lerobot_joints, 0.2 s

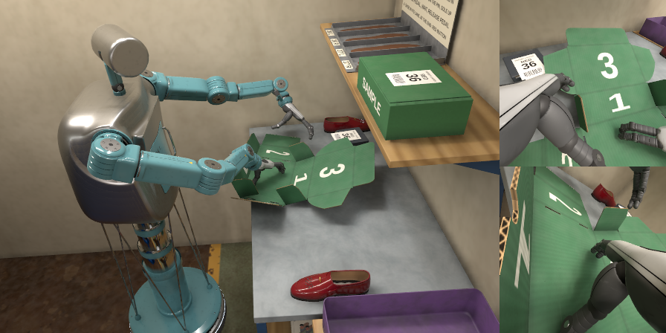R joints 67 -8 -100 60 37 -45 55, 481 144 861, 1 0 -100, 81 58 1, 96, tips 15 -36 106, 21 130 107, 4 130 108. L joints 66 25 -20 24 72 -79 -13, 601 289 986, -33 -61 -72, -94 21 26, 96, tips 15 36 106, 21 -130 107, 4 -130 108. Torso joints 393. Base. Camera 485 -1147 1901, -4 80 -60, 100 -1 -8
{"right_j1.pos": 66.6, "right_j2.pos": -7.6, "right_j3.pos": -100.4, "right_j4.pos": 60.1, "right_j5.pos": 36.9, "right_j6.pos": -45.3, "right_j7.pos": 55.4, "right_grip.pos": 100, "right_thumb_x.pos": 15.3, "right_thumb_y.pos": -36.1, "right_thumb_z.pos": 106.1, "right_index_x.pos": 21.4, "right_index_y.pos": 129.7, "right_index_z.pos": 107.1, "right_middle_x.pos": 4.0, "right_middle_y.pos": 130.1, "right_middle_z.pos": 108.1, "left_j1.pos": 66.3, "left_j2.pos": 24.6, "left_j3.pos": -19.7, "left_j4.pos": 24.2, "left_j5.pos": 71.8, "left_j6.pos": -79.1, "left_j7.pos": -13.4, "left_grip.pos": 100, "left_thumb_x.pos": 15.2, "left_thumb_y.pos": 36.0, "left_thumb_z.pos": 106.3, "left_index_x.pos": 21.2, "left_index_y.pos": -129.7, "left_index_z.pos": 107.0, "left_middle_x.pos": 4.2, "left_middle_y.pos": -130.1, "left_middle_z.pos": 108.0, "t1.pos": 392.9, "forward.pos": 0.0, "left.pos": 0.0, "turn_left.pos": 0.0}

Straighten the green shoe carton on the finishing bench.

{"right_j1.pos": 62.8, "right_j2.pos": -8.2, "right_j3.pos": -96.9, "right_j4.pos": 57.1, "right_j5.pos": 33.8, "right_j6.pos": -44.6, "right_j7.pos": 52.2, "right_grip.pos": 100, "right_thumb_x.pos": 15.5, "right_thumb_y.pos": -36.2, "right_thumb_z.pos": 106.0, "right_index_x.pos": 21.3, "right_index_y.pos": 129.8, "right_index_z.pos": 107.0, "right_middle_x.pos": 4.1, "right_middle_y.pos": 130.5, "right_middle_z.pos": 107.9, "left_j1.pos": 66.3, "left_j2.pos": 24.7, "left_j3.pos": -19.7, "left_j4.pos": 24.2, "left_j5.pos": 71.8, "left_j6.pos": -79.2, "left_j7.pos": -13.4, "left_grip.pos": 100, "left_thumb_x.pos": 15.0, "left_thumb_y.pos": 36.5, "left_thumb_z.pos": 106.0, "left_index_x.pos": 20.5, "left_index_y.pos": -129.9, "left_index_z.pos": 106.6, "left_middle_x.pos": 4.1, "left_middle_y.pos": -129.6, "left_middle_z.pos": 108.4, "t1.pos": 392.8, "forward.pos": 0.1, "left.pos": -0.1, "turn_left.pos": 0.0}
